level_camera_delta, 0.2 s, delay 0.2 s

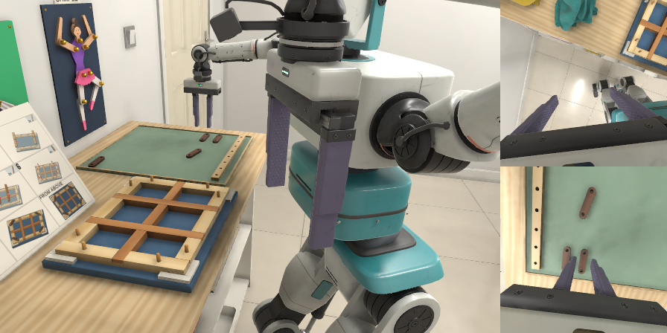R -163 464 1407, 0 100 -1, -98 0 19, 36. L 61 224 396, 0 100 0, -28 0 96, 128. Base. Camera 537, 1 41 91, 100 -3 0

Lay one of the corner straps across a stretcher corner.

R503524517501500500500 L500500500 B500500500
